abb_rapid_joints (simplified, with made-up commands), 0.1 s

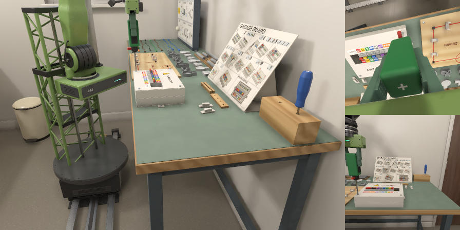R joints 3 1 135 0 44 -49, 473 -21 229, 0 0 -100, -72 69 0, 41. Torso joints 558. Base. Camera 1187 -833 377, -48 76 -45, 84 54 0
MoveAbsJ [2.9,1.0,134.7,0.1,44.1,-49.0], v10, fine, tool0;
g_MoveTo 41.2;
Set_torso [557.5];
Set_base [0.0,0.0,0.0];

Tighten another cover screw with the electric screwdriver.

MoveAbsJ [2.4,0.6,133.1,0.2,46.2,-47.7], v80, fine, tool0;
g_MoveTo 32.7;
Set_base [0.1,-0.1,0.0];
